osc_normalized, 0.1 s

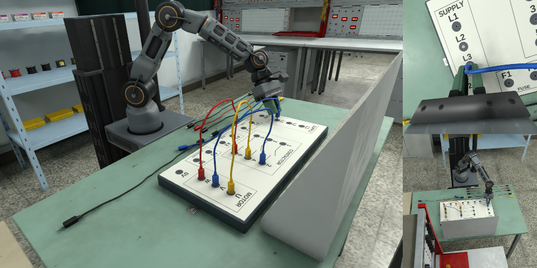R 543 228 70, 50 -9 -86, -18 -98 0, 12. Base. Camera 906 -589 431, -59 66 -46, 76 64 -5

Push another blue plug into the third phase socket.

[0.000, 0.000, 0.000, 0.000, 0.000, 0.000, 1.00, 0.000, 0.000, 0.000]
